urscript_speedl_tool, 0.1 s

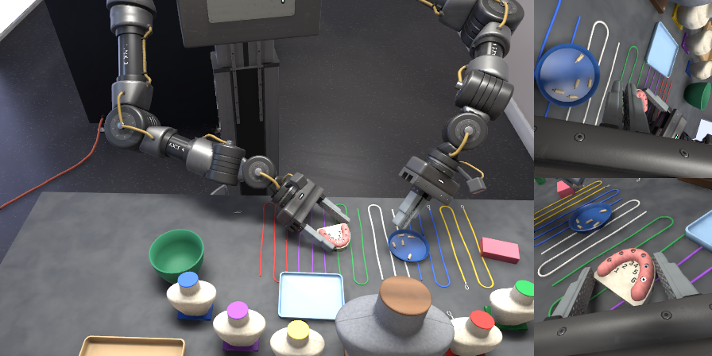R 133 741 601, 78 43 -46, -51 0 -86, 73. L 256 676 575, -54 70 -46, -77 -63 -6, 4. Camera 759, -1 69 72, 100 2 0

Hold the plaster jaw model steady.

speedl(in_tool([0.000, 0.000, 0.000, 0.00, 0.00, 0.00]), a=5) # right
rq_move(114) # right
speedl(in_tool([-0.035, 0.044, 0.029, 0.04, -0.25, -0.92]), a=5) # left
rq_move(246) # left
